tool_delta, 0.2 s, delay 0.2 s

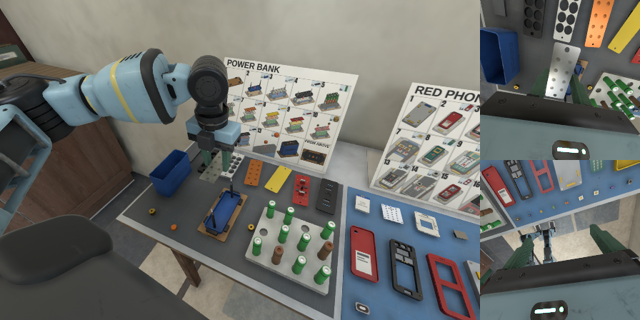R 389 233 -18, 0 100 0, 88 0 -47, 110. L -59 344 356, -1 100 1, 92 1 -39, 41. Base. Head 28 43. Camera 461, 0 68 73, 100 0 0

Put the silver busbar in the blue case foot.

R500500500 L469542501500499501492 B500500500
